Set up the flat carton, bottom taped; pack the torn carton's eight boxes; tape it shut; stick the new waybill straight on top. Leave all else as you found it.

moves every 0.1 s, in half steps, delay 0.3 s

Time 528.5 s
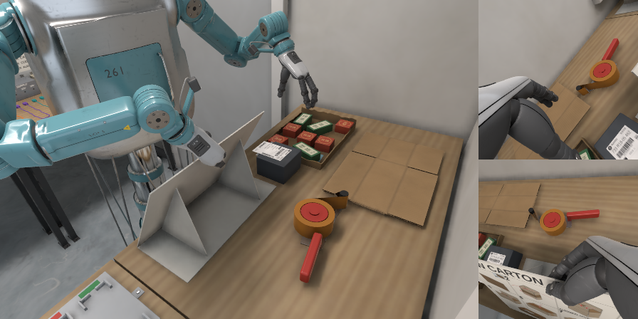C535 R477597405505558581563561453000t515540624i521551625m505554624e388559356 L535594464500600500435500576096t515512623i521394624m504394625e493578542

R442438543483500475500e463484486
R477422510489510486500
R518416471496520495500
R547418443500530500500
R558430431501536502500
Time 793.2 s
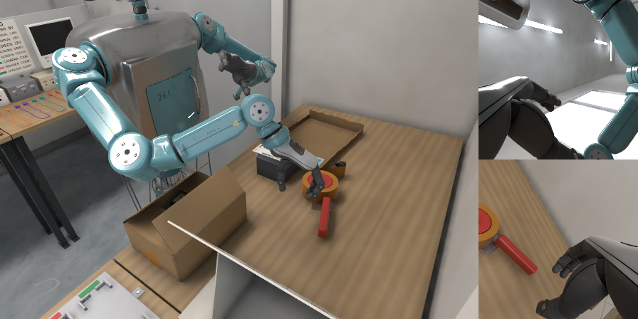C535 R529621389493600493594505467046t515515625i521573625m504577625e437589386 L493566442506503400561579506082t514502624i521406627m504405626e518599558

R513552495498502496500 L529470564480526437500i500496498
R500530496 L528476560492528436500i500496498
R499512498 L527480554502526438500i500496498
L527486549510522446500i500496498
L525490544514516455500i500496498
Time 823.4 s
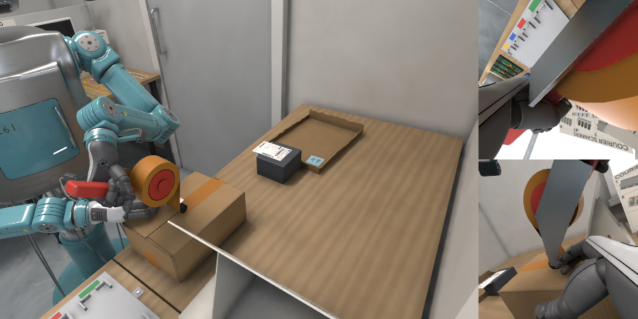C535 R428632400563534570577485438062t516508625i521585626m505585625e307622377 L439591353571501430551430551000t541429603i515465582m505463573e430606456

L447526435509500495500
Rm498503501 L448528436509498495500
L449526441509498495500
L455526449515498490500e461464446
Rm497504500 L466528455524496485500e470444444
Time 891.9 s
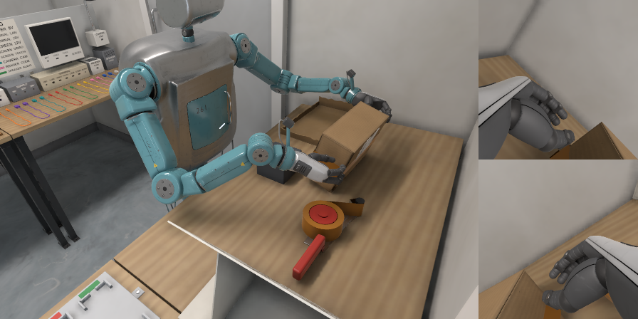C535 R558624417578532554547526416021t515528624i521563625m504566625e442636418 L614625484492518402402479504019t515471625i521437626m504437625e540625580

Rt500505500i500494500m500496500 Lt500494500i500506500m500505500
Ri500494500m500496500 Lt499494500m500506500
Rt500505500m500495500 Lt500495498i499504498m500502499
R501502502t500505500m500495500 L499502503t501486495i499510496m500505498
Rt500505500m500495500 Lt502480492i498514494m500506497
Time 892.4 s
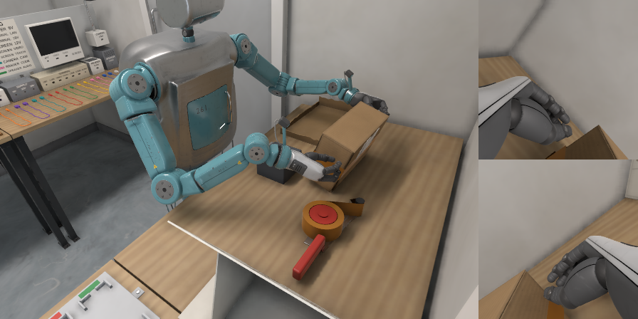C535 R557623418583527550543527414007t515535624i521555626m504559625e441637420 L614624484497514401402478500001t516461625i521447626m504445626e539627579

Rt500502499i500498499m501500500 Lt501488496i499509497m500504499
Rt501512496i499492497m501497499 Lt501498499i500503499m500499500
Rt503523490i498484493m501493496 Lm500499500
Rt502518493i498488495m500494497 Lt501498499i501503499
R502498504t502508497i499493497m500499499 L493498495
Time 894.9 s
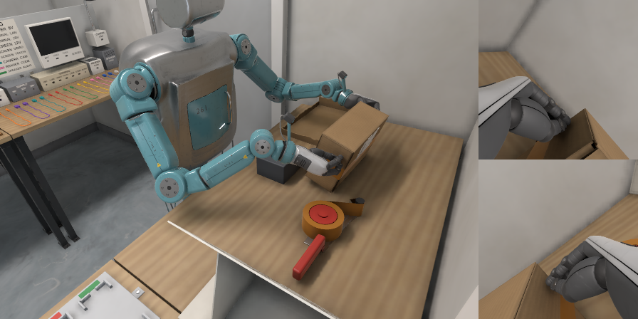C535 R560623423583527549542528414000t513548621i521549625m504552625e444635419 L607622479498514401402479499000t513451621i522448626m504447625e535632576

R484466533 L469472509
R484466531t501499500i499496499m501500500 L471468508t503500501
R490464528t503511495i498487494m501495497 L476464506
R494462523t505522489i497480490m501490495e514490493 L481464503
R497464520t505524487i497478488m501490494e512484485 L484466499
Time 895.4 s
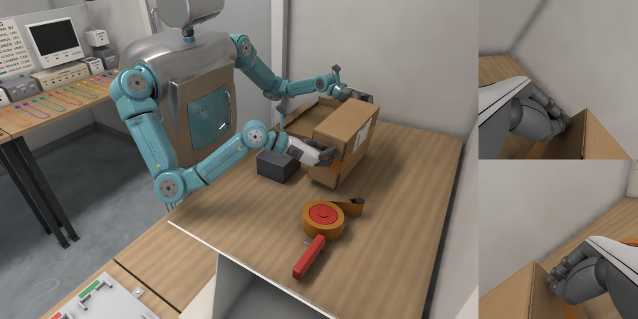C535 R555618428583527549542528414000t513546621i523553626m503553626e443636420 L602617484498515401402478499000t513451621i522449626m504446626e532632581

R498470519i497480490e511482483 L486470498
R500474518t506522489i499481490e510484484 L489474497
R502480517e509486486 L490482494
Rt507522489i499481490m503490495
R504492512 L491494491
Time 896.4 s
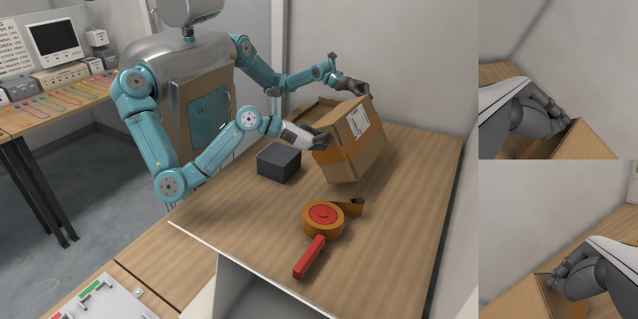C535 R552608432583527549542528414000t512550620i521548625m505554625e445632415 L598608487498515401402478499000t512450621i522448626m504446626e533629584

R506524512 L492522488
R506524512 L492524488
R504520512t501496501 L493522490
R502512512t502500500i500498499m500499499 L495518494
R503510510t503512496i498490496m501494497 L498518496
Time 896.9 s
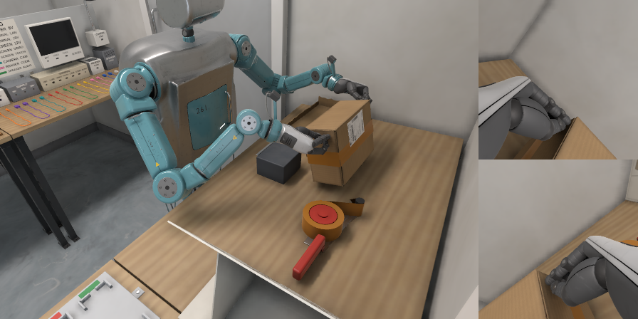C535 R552612432583527549542528414000t512546620i523549625m503554626e443634416 L598612487498515401402478499000t512450621i522448626m504446626e531630584

R504510507t505523490i497483492m501490495 L501518497
R503520505t506525488i497483491m501490495 L499526498i499506498
R502532508m501490494 L496534497t503499500i499506497e492502506
R504536507i500485491m502490494 L498536496i499507497
R505530509t508522489 L496530493t503498499m501504498
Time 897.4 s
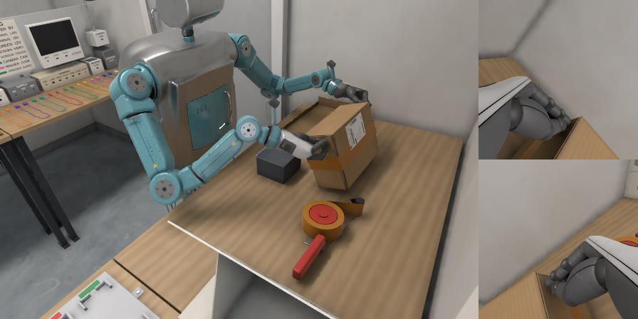C535 R552615431583526549543527414000t512548620i522545624m503552625e440635417 L598615487497514401402479500000t513451622i522448626m504447626e530631585

R510518515t508523489i499486491 L490520489t503498500
R512508519t507520489i500487493m503490495 L485512485
Rt506513493i500492496m503493496e511500503 Lt502500501
Rt504505497i501497500m502495498
R512506519t503498500i503502501m501497499
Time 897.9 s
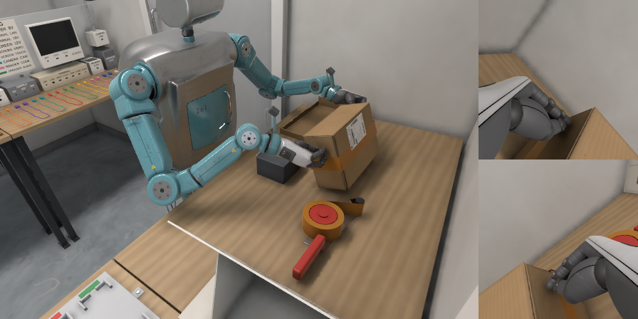C535 R552622431583526549543527414000t511550620i520543622m502553625e438638419 L598621487498514401402479499000t513451622i522449626m504447626e528632585

Rt503494502i504505503m500499500
R512498519 L488506486
R512490519i502503501 L490500485
R515484517t501496501 L493492481
R519476510t500500499i499495499m500498499 L498484479
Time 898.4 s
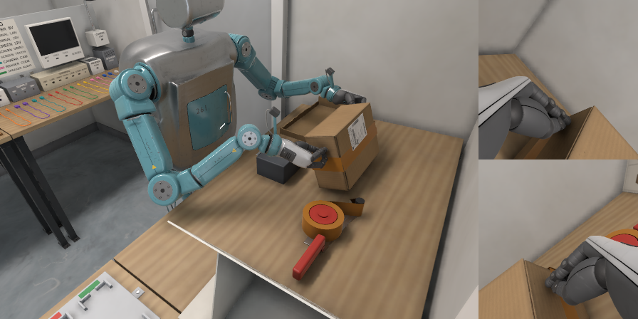C535 R552622432583526549542527413000t511547620i522546624m503554626e438638419 L598621487499514401402479499000t513449622i522449626m504445626e527633585

R525476505t501511495i497486495m501494497 L504480473m500506498
R536484499t503522490i495478490m501490495 L515486468
R545492495t504524488i495478489m501490494 L525494462
R549494490t505522489m501489494 L532496457
R554494488e538470487 L536496452
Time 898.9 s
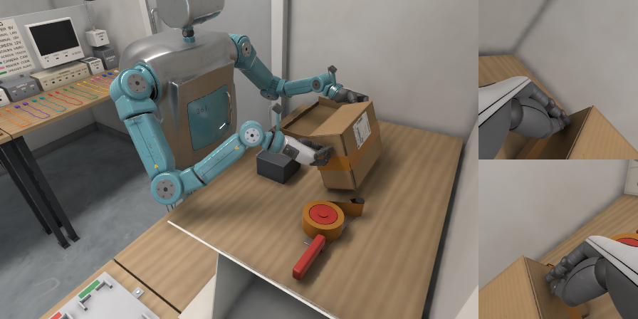C535 R554619430583527548541528413000t513547620i525551626m503553626e441636418 L600619486498515401402479498000t512449622i522449626m504445626e530632583

R560494485i500483490e541456474 L539496448
R562494481e544456480 L540496448
R562494481e546462494 L540496448
R561494484t506516492i500487493m503490495e549466504 L541496449
R561494484t505508496i501492497m503493497e548464506 L543496448
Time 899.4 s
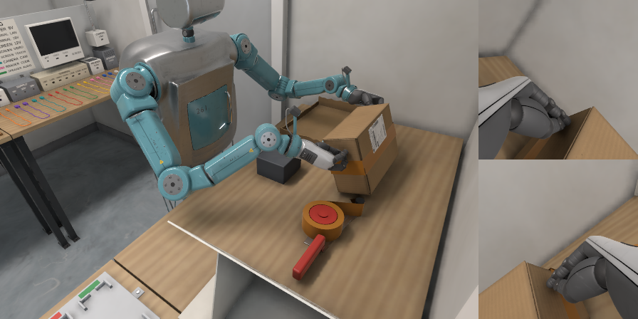C535 R565619423583527549542528413000t511551620i519547624m501554625e449629414 L612619478498515401402479499000t512449622i522449626m504445626e539630574

R561494484t503501499i502497499m502495498 L543496448
R560492485t502494501i502502501m501498499 L539496448
R555492489t500493502i500503501 L534496453
R548492493i500502501 L529496456
R541496497 L523498461
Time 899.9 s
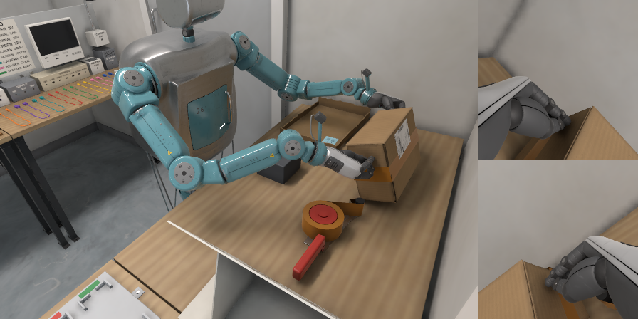C535 R579619413583527549542528414000t513550620i523546624m503554626e459620412 L625619469498515401402478499000t512449622i522449626m504444627e548625561

R533504503 L513506468
R527508509t501505498i498489496m501496498 L507512474
R520508512t503516493i496481492m501492496 L500514478
R515504515t504524487i495476488m501489494 L494510480
R509506518t505523488i498476488
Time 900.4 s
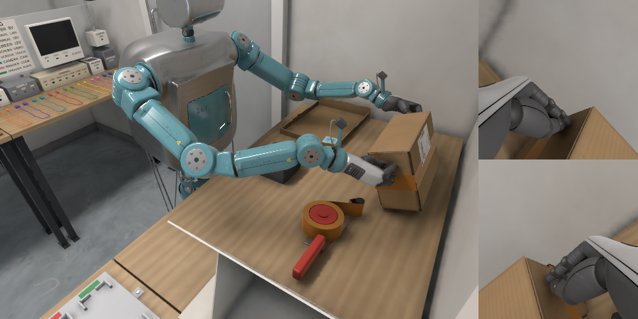C535 R589621406583527549542528414000t513547620i524554627m503553625e467612414 L635620462498515401402478499000t512449622i522450626m504445626e553620551

hold
L491508482
Ri500478488
R507500521i499478488 L490508485
R503500523500498500500i500479489 L485508488500500500500
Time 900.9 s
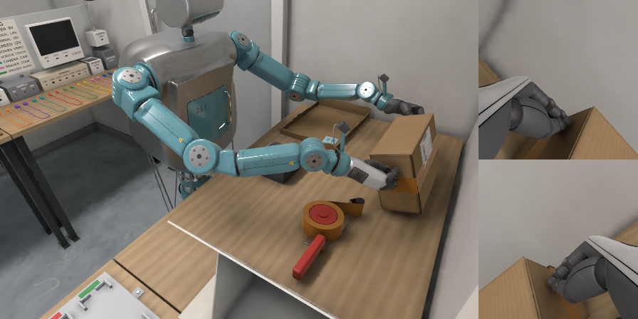C535 R590622405583526549542527414000t511550620i520551626m503553625e469611415 L636621461498514401402479499000t512450622i522450626m504445626e553619548

R499498528500500500500t505516491i500483492m502492496 L477506494
R492498533498500501500t504509495i500489496m502494497 L470506502
R488502538496500502500t503501499i502495499m501497499 L463506508501502502500
R483504541496502505500t502494501i503500500m500499500e484524504 L459508512
R478500545493502504500t500493501i499501500m500500501 L453510518501502502500
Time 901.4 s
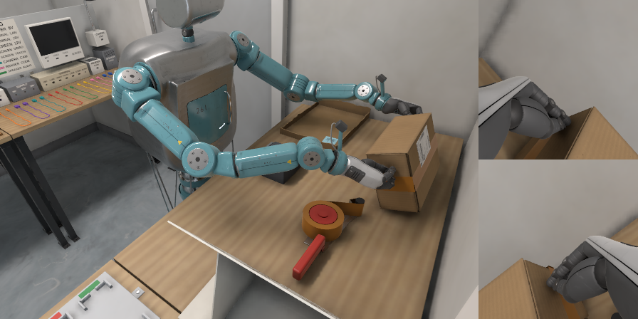C535 R589622407584527547540527413000t511550620i519548625m503553625e468613415 L635621462500514401402480497000t512449622i522450626m504445627e552621550

R473506548491502505500m500501500 L449514520501500502500
R471512549492504506500t501499501i499494498m500499499 L450516521
R473516548493504508500i499492498 L452520520503502501500e470520542
R475520547492504506500t501500501i498493497m501498499 L454524519503502501500e470518538
R477522546492504506500t502500501 L456526519501500502500e467520533
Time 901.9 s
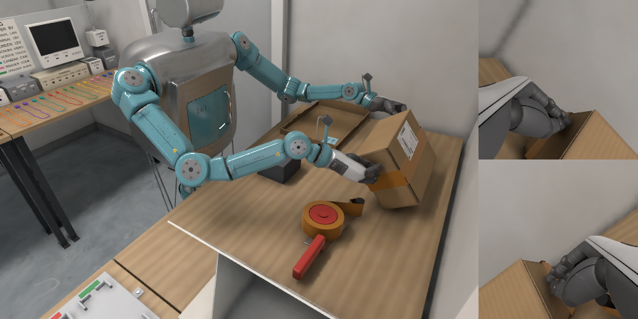C535 R581624413585533541534524409000t513546620i523552626m503553626e462620416 L625622469502515401402480495000t513449622i522450625m504445627e547627560

R477522543492502506500i498494498 L459528517501500502500
R484520538494502505500i498495498 L465526511
R488516533495502503500t503500501 L470522507500502500500
R495512530496500502500t503500502i498494498 L476516501
R500508522 L484510495500502500500
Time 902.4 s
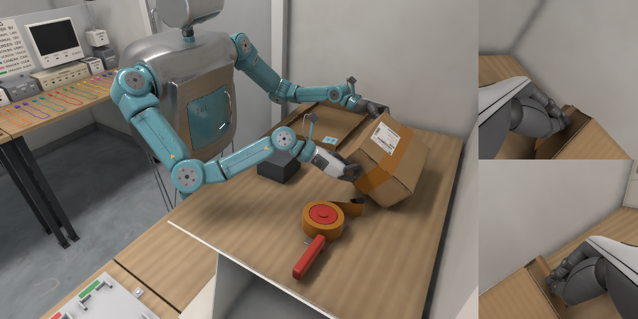C535 R572630420585542532527519405000t512546621i523549625m504553625e456628419 L616628477504516401402480493000t512449622i522450625m504445627e538632570

L489506492
R507502514500496500500
Rt503498501
hold
R506500515500498500500 L490502489
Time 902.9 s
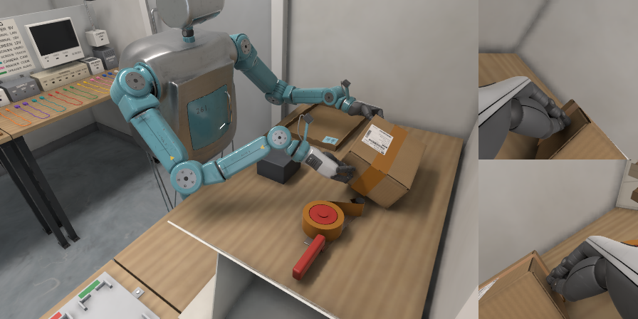C535 R569632423585544529524517404000t512549621i522552626m504555626e454631421 L613631479504517402402480493000t512449622i522450625m504445627e535633573

R501506520498500501500e505498504 L486508494
R497512524496500502500 L479514499500502500500
R492520529496502505500 L474522502
R489526531496502505500 L473528505500500500500
R489528531496502505500 L473532505
R492528529495502503500 L474532502501500502500
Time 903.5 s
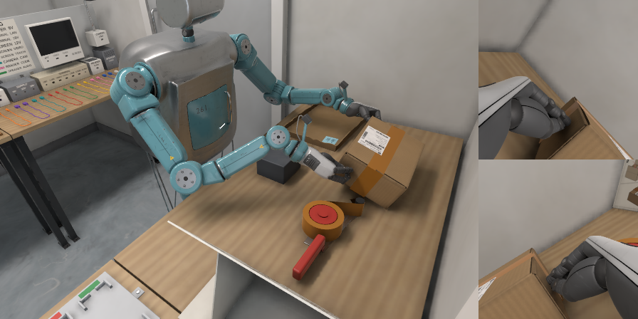C535 R568635424584546527522515404000t512549621i522551626m504555626e454631421 L611633481504517402402481492000t512449622i522450625m504445627e533634574

R493526526 L476530501
R497522524500498500500 L479528499500502500500
R499518521 L483522498
R503512519 L487518496
R505508518 L487514493
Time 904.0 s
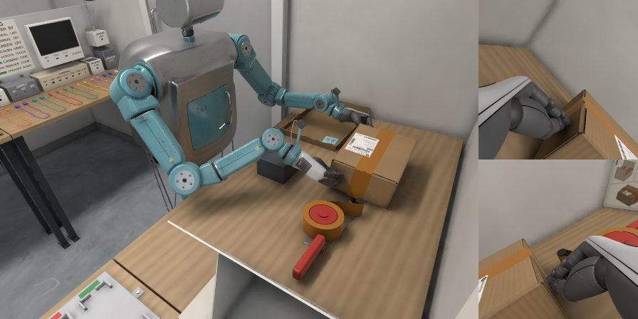C535 R564643427584550521518512402000t512549621i522551626m504555626e451635425 L606640484506518402402480491000t512449622i522450625m504445627e527637577

R503504514 L490510494
R500502509 L497508499
R496502502 L503506505
R493502495e494500488 L507504510
R490496489e491498482 L511498512t503503501i499500500m500504499
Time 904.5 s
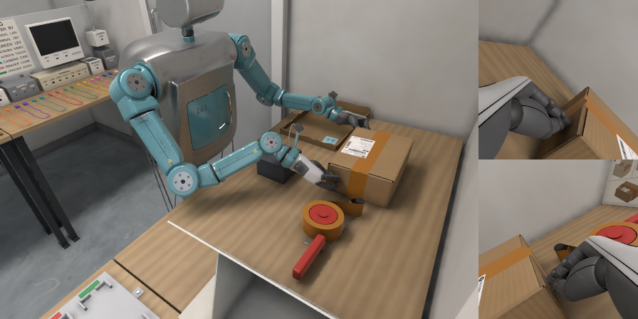C535 R562645428584550521518511402000t512549621i522551626m504555626e449637426 L605643485506517402402481491000t513449622i522450625m504445627e525637579

R487484484i499495498 L515484515
R486468482t503502500m500497498 L514468518
R487446484t503503499i499495497m500496498 L511444517t504500500i500501499
R492440488t504504499i499494497 L508440512t504499500m501504498
R495464494t504504499i498493497 L505464504
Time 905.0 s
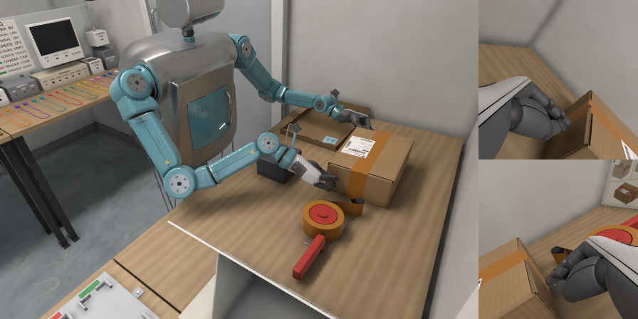C535 R560643426584550523519512403000t512547622i522550625m504554626e447637424 L608642488505518402402480492000t512453623i521451625m503447627e527634582

R499490498t504505498i498492497 L501490502t504501501m501503498
Rt504504499i499493497 Lt503503501i500498501m500502499
Rt503496501i500498499m501498499 L500500500t502504501
Li501497501
Rt502496501i500499500m500499499 Lt502503501m500502499
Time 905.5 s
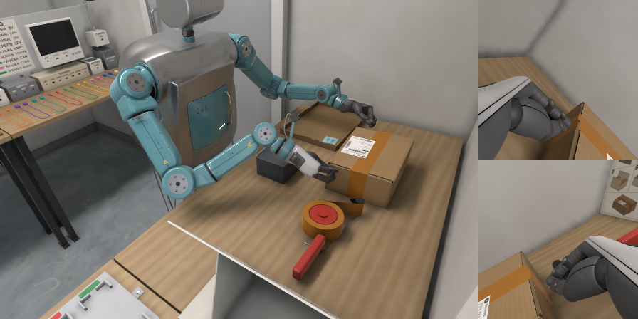C535 R558634424583550523519512403000t512548622i521550625m503554626e448635421 L609633490505518402402480492000t512453623i522452625m504447627e530631584

R500500500 Li501499500
Rt502497501 Lm500501499
Lt501503500
Rt502497501i500499500 Lt501503500i501497501
Li501497501
Lt501501500i501498501m500502499
R500498500t501497500 L500498500
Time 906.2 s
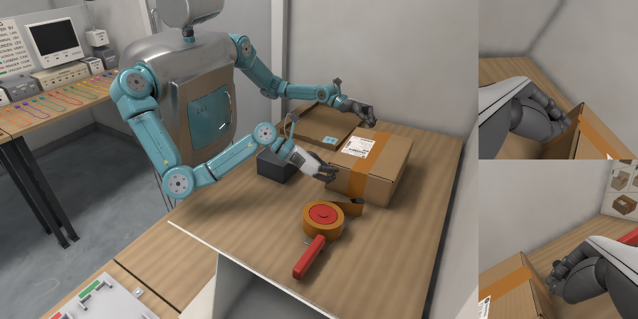C535 R558634424583550523519512403000t512546622i522551626m504554625e448635421 L609633490505518402402481492000t512454622i522452625m503447626e530631584

R500492500m501498499e500488496 L500492500e500492500
R500480500i500499500e498476496 L500480500e498484496
R500468500e496464502 L500468500e494476492
R498460501e496456505 L498460501e493470490
R498452501e496450505 L500454500e493464490
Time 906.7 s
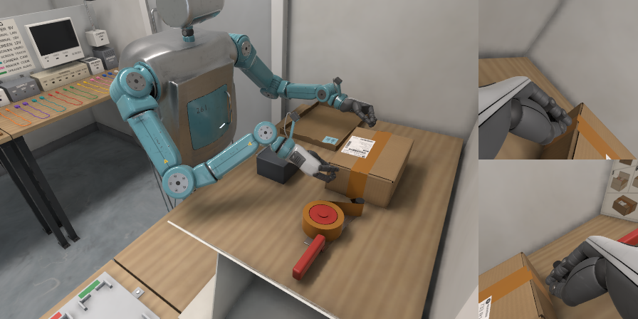C535 R558633424583550523519512403000t512544621i522550626m504553625e448634420 L609631490505518402402480492000t512454621i523451625m503448626e530631584

R500446500e497448504 L501446502e495462491
R500448500499500498500e500448504 L500446500e495462491
R500454500e497450504 L500454500e495462494
R499458498e496452505 L500458500e495460496
R500458500e498452505 L500458500e495460496
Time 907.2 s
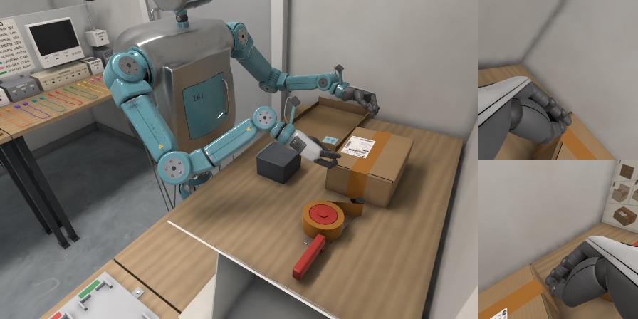C535 R558620424584550523519512403000t513543621i522550626m504553625e447622421 L609619491505518402402481492000t512454621i523451625m503448626e528622582

R500460500e498452505 L500460500t500502500e495460496
R500460500e498452505 L500460500e495460496
R500460500e498452505 L500460500e495460496
R500458500t501499501e498452505 L500460500e495460494
R500456500e498452505 L500458500m500501500e495460494
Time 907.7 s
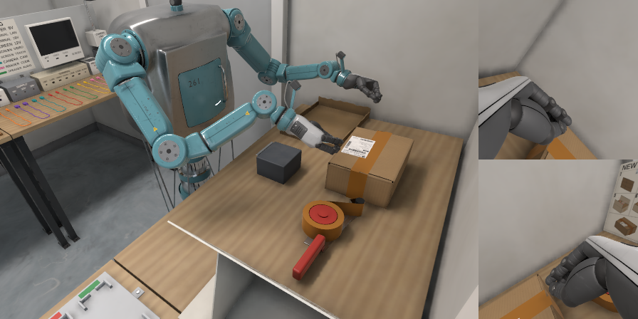C535 R558609424584550522519511403000t513543621i522550626m504553625e446609422 L609608491505518402402481492000t512454621i523451625m503448626e527612581

R500460500e498452505 L500458500e495458496
R500462500e497452504 L500460500e495458496
R500458500e500452504 L500458500e497458495
R500456500e500452504 L500458500e497458495
R500458500501500502500e500452504 L500458500e497458495
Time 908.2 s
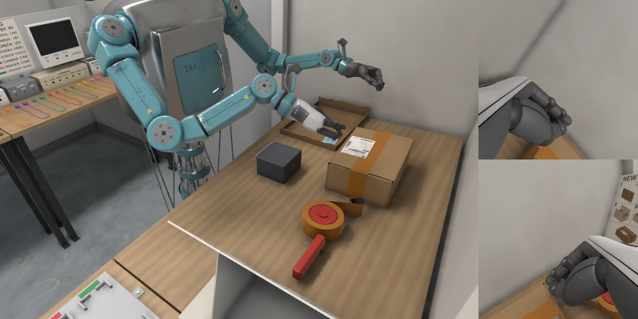C535 R558598424584550522519511403000t513543622i522550626m504553625e446596424 L609597491505518402402480492000t512455621i523451625m503448626e526601579

R500460500e500452504 L500460500t500500501e497460495
R500460500t502500501e497454504 L500460500m501501499e496460493
R500458500e497454504 L502458499e496460493
R500462500e497454504 L502460499e496460493
R500470500t501499500e496458505 L500470500m500501499e495462494
